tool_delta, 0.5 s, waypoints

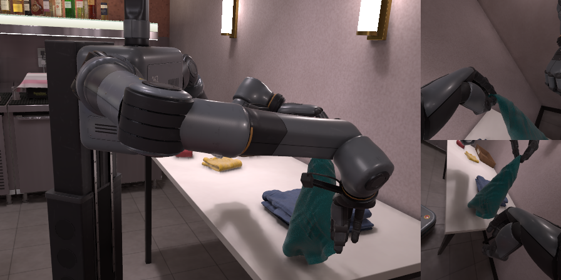R 278 380 697, -1 100 0, 33 0 95, 30, tips 17 23 124, 26 70 125, 6 70 125, -15 70 121. L 286 235 917, 48 85 -23, -83 52 21, 0, tips 17 -43 121, 24 -57 124, 6 -56 123, -13 -53 121. Base. Camera 1367, 1 25 97, 100 -4 0

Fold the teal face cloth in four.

R500500500500500500499t500500500i500500500m500500500r500500500 L495421457505501520500t503485493i499512495m500504498r500500500
